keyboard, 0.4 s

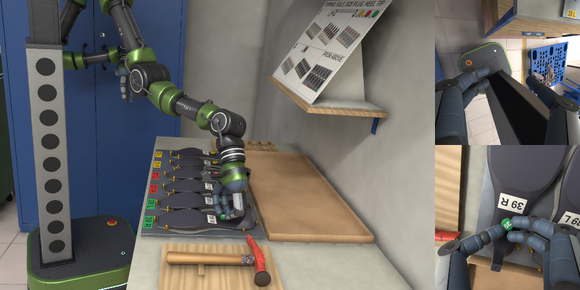R 63 491 840, -7 100 -6, -43 2 90, 6, tips 0 -13 129, 12 14 131, -12 6 130. L -360 389 1600, 15 91 -39, -4 -39 -92, 58, tips 0 39 146, 12 -37 147, -12 -37 147. Base. Camera 1321, 3 33 94, 100 -9 0

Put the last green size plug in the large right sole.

R> f1 x4 L> x1
